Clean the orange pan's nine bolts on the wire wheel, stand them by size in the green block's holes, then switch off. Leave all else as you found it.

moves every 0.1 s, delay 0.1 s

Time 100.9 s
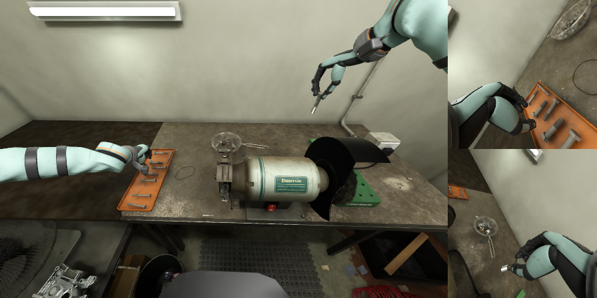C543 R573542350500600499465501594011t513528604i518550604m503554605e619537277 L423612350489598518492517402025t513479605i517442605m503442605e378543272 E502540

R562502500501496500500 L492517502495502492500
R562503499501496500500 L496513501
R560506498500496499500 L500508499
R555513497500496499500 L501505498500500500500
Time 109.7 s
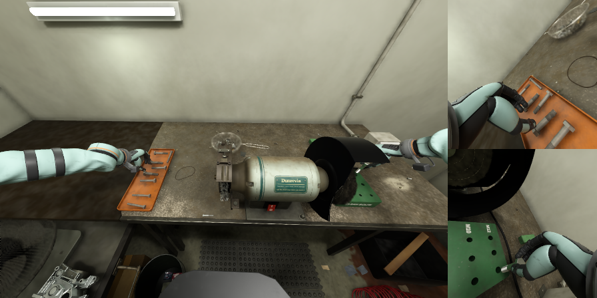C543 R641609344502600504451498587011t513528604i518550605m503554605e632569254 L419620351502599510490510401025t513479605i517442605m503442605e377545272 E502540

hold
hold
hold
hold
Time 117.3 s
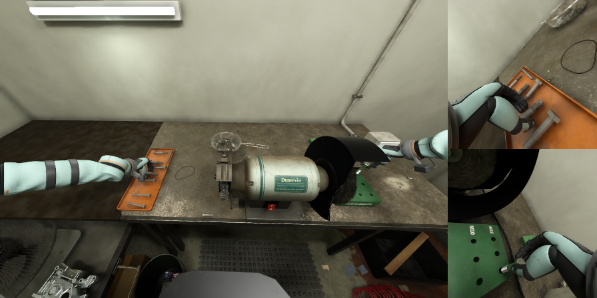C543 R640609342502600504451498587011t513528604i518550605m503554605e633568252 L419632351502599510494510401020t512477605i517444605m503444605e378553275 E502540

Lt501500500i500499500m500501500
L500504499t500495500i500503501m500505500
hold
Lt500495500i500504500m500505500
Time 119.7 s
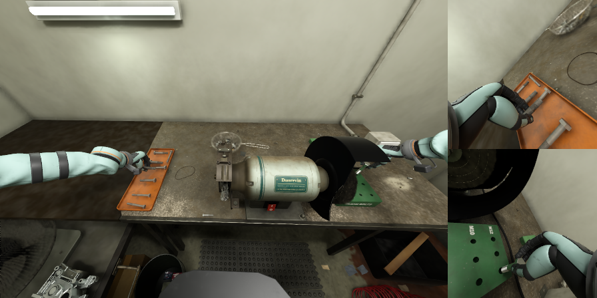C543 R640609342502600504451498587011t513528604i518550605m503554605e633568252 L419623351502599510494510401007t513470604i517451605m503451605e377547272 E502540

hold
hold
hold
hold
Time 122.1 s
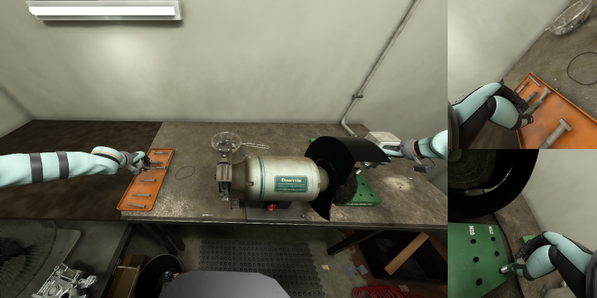C543 R640609342502600504451498587011t513528604i518550605m503554605e633568252 L419623351502599510494510401007t512470605i517451605m503451605e377547272 E502540

hold
hold
hold
hold
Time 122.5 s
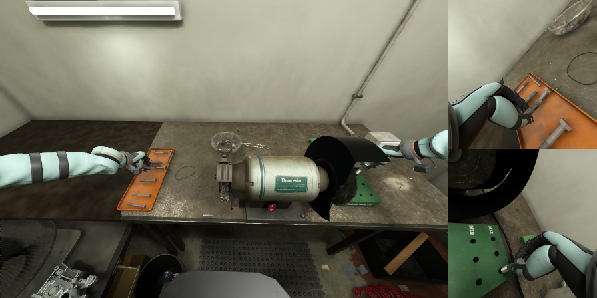C543 R640609342502600504451498587011t513528604i518550605m503554605e633568252 L419623351502599510494510401007t512470605i517451605m503451605e377547272 E502540

hold
hold
hold
hold
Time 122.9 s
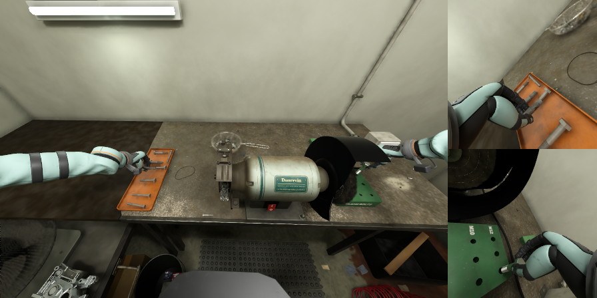C543 R640609342502600504451498587011t513528604i518550605m503554605e633568252 L419623351502599510494510401007t512470605i517451605m503451605e377547272 E502540

hold
hold
hold
hold
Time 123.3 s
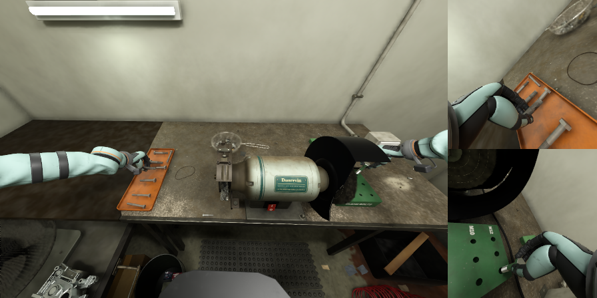C543 R640609342502600504451498587011t513528604i518550605m503554605e633568252 L419623351502599510494510401007t512470605i517451605m503451605e377547272 E502540

hold
hold
hold
hold
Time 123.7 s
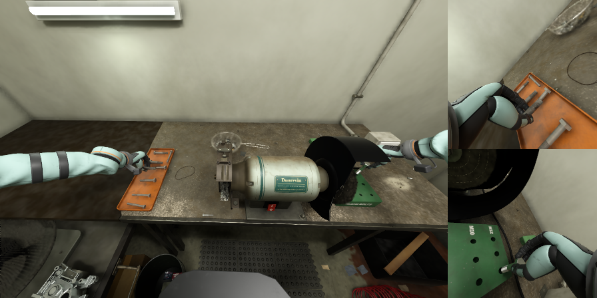C543 R640609342502600504451498587011t513528604i518550605m503554605e633568252 L419623351502599510494510401007t512470605i517451605m503451605e377547272 E502540

hold
hold
hold
hold
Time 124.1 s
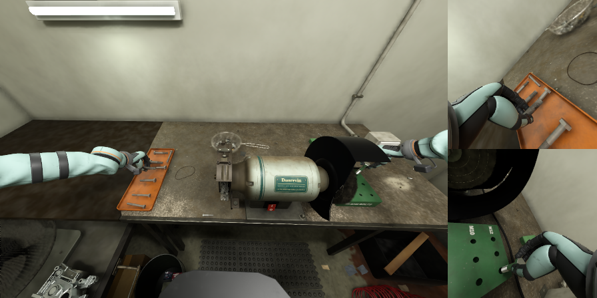C543 R640609342502600504451498587011t513528604i518550605m503554605e633568252 L419623351502599510494510401007t512470605i517451605m503451605e377547272 E502540

hold
hold
hold
hold
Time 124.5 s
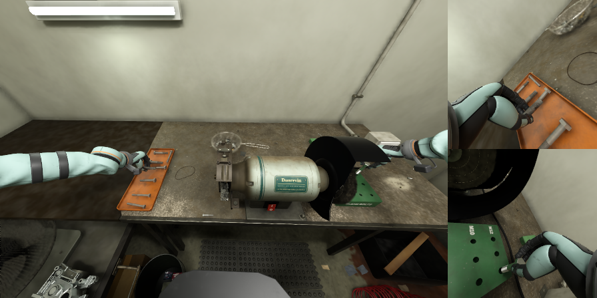C543 R640609342502600504451498587011t513528604i518550605m503554605e633568252 L419623351502599510494510401007t512470605i517451605m503451605e377547272 E502540

hold
hold
hold
hold
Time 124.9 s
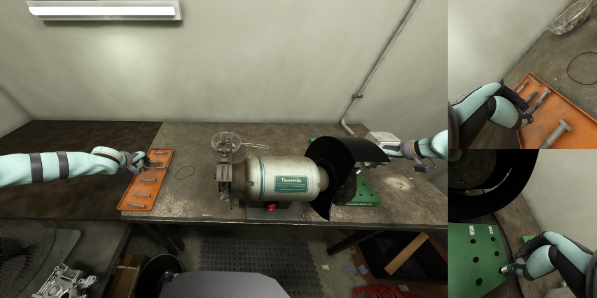C543 R640609342502600504451498587011t513528604i518550605m503554605e633568252 L419623351502599510494510401007t512470605i517451605m503451605e377547272 E502540

hold
Ri499495498m501491496
hold
hold
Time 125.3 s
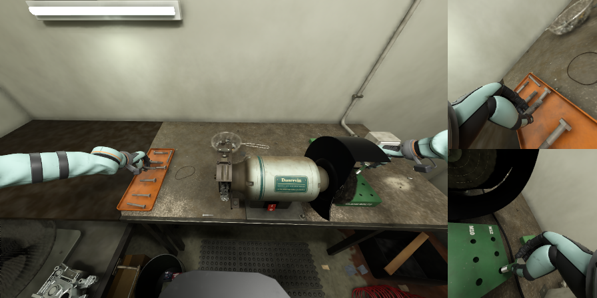C543 R640609342502600504451498587011t513528604i518550605m503554605e633568252 L419623351502599510494510401007t512470605i517451605m503451605e377547272 E502540

hold
Rt500511497i500496499
Rt500508498i500498500m500492497
hold
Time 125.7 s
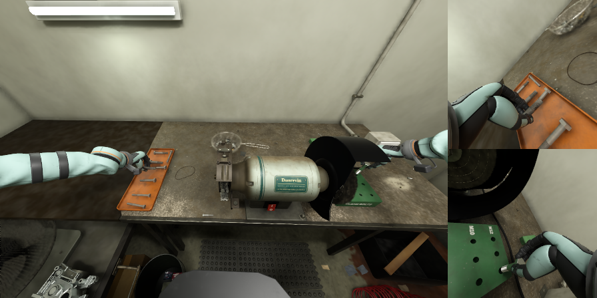C543 R640609342502600504451498587011t513528604i518550604m504553605e633568252 L419623351502599510494510401007t512470605i517451605m503451605e377547272 E502540

Rm500493497
hold
hold
hold
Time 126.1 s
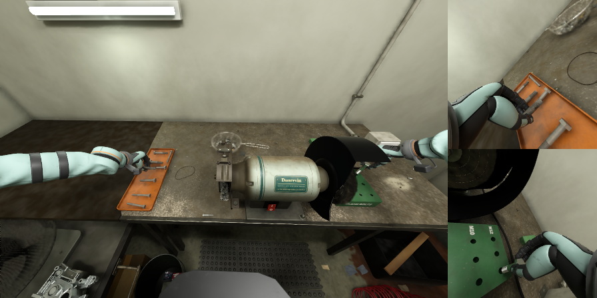C543 R640609342502600504451498587012t513527605i518550605m504553605e633568252 L419623351502599510494510401007t512470605i517451605m503451605e377547272 E502540

Rt499510497i500498499
hold
Rt499511497
Ri499497499
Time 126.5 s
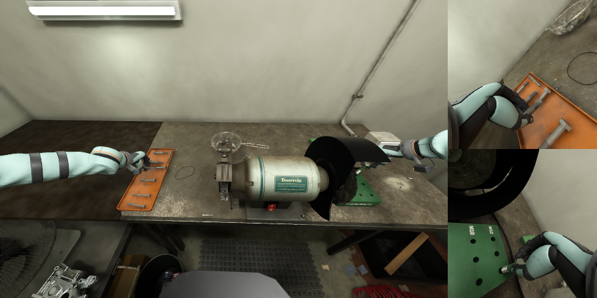C543 R640609342502600504451498587012t513527605i518550605m504553605e633568252 L419623351502599510494510401007t512470605i517451605m503451605e377547272 E502540

Rm500493497
R500502500 L503500496502499501500
R500504500 L508499493504497501500
R501505499 L515497488508494502500
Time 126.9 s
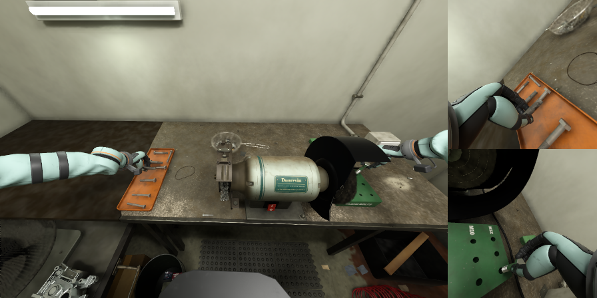C543 R640609342502600504450498587011t513528605i517550605m503553605e633568252 L420623350501599511494511401007t512470605i517451605m503451605e377547272 E502540

R501506499 L522496483513491502500t500483494i500510497
R501506499 L529494479517489503500
R501506499 L533493476520488504500
L535493475522487504500e513532518
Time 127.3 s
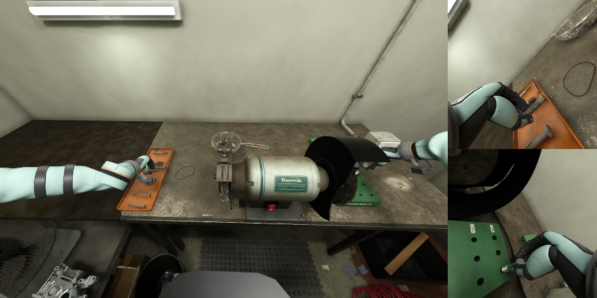C543 R640611342502600503451498587011t513528605i517550605m503553605e632569252 L428620344496596528506529404007t512470605i518451606m503451606e377553272 E502540

R500502499 L537493475522487503500
L538493474520489503500
L539496472519493503500e528568504
L540496469516499502500e527568491
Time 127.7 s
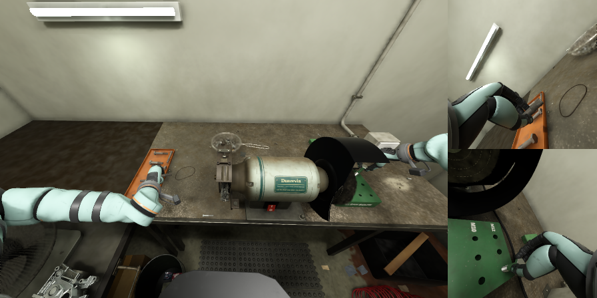C543 R640613342502600503451498587011t513528605i517550605m503553605e632570253 L444616334484582555521557421007t512470605i518451606m503451606e385574280 E502540

L540497466513505502500e525557484
L541499464511510502500t502483494m500508496e522541486
L543500463510515501500e521525496
L544499463509517501500e521515506
